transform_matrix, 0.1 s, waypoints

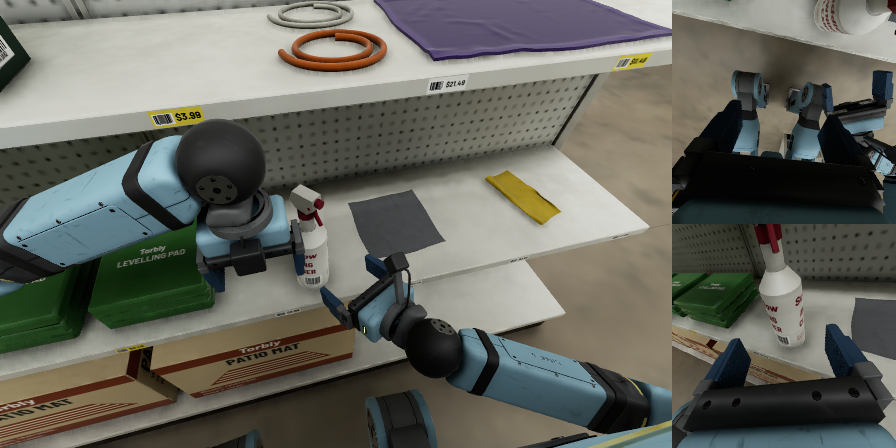R 405 -111 742, 87 43 -24, 44 -90 0, 93. L 385 27 868, 0 0 -100, 0 -100 0, 94. Camera 143 -19 1218, 63 -16 -76, -24 -97 0
right matrix: 0.215 0.442 0.871 0.405 0.104 -0.897 0.429 -0.111 0.971 -0.002 -0.239 0.742; gripper: 0.093
left matrix: 1.000 0.001 0.000 0.385 0.001 -1.000 0.000 0.027 0.000 0.000 -1.000 0.868; gripper: 0.094

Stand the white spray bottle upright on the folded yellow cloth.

right matrix: 0.223 0.432 0.874 0.425 0.101 -0.902 0.420 -0.102 0.970 -0.006 -0.245 0.737
left matrix: 1.000 0.001 0.000 0.386 0.001 -1.000 0.000 0.028 0.000 0.000 -1.000 0.869
